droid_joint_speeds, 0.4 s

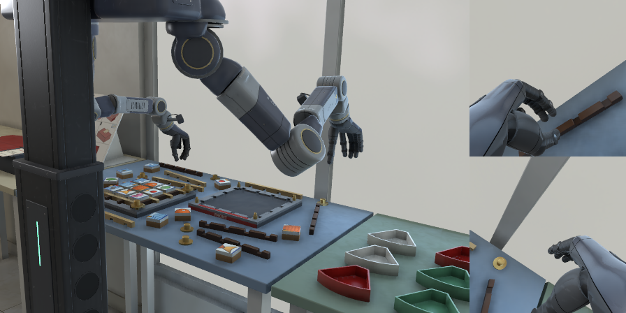R joints 48 49 -54 80 35 -73 9, 603 -311 174, 0 0 -100, 100 0 0, 96, tips 15 -12 123, 21 106 124, 4 106 125, -13 107 122, -28 104 102. L joints 46 53 -65 51 49 -46 -4, 648 365 57, 0 0 -100, -100 3 0, 18, tips 15 -30 124, 24 -63 125, 6 -64 125, -10 -40 66, -21 -39 60. Torso joints 651. Base. Camera -691 -883 491, 78 58 -23, 60 -80 2

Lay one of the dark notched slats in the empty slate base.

[0.00, 0.00, 0.00, 0.00, 0.00, 0.00, 0.00, 0.00, 0.000, 0.000, 0.000, 0.000, 0.000, 0.000, 0.000, 0.000, 0.000, 0.000, 0.000, 0.000, 0.000, 0.000, 0.000, -0.04, -0.02, 0.01, -0.08, 0.01, 0.04, -0.03, 0.81, 0.000, 0.000, 0.000, 0.000, 0.000, 0.000, 0.000, 0.000, 0.000, 0.000, 0.000, 0.000, 0.000, 0.000, 0.000, 0.000, 0.000, 0.000, 0.000]
